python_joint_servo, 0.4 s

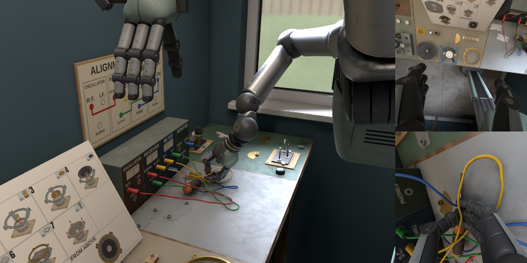R joints 82 55 -125 117 -32 -50 -39, 501 -277 24, 53 -7 -85, -84 11 -53, 0, tips 0 -6 143, 23 0 145, 0 7 147, -23 0 144. L joints -10 142 40 118 -78 54 -122, 402 272 495, 0 0 -100, 0 -100 0, 126, tips 0 76 145, 23 -74 147, 0 -74 147, -23 -74 147. Torso joints 843. Base. Camera 139 767 622, 34 -87 -37, -93 -36 0
right.servo_j([1.426, 0.954, -2.184, 2.040, -0.561, -0.867, -0.674])
right.gripper.move(0.000)
right.move_thumb(0.000, -0.006, 0.143)
right.move_index(0.023, 0.000, 0.145)
right.move_middle(0.000, 0.007, 0.147)
right.move_ring(-0.023, 0.000, 0.144)
left.servo_j([-0.173, 2.472, 0.703, 2.053, -1.356, 0.938, -2.129])
left.gripper.move(0.126)
left.move_thumb(0.000, 0.076, 0.145)
left.move_index(0.023, -0.074, 0.147)
left.move_middle(0.000, -0.074, 0.147)
left.move_ring(-0.023, -0.074, 0.147)
torso.move(0.843)
base.move(0.000, 0.000, 0.000)

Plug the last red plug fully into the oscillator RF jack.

right.servo_j([1.330, 1.020, -2.257, 2.064, -0.050, -0.987, -1.121])
right.move_thumb(0.000, 0.002, 0.139)
right.move_index(0.023, -0.002, 0.144)
right.move_middle(0.000, -0.001, 0.144)
left.servo_j([-0.175, 2.472, 0.703, 2.053, -1.354, 0.936, -2.128])
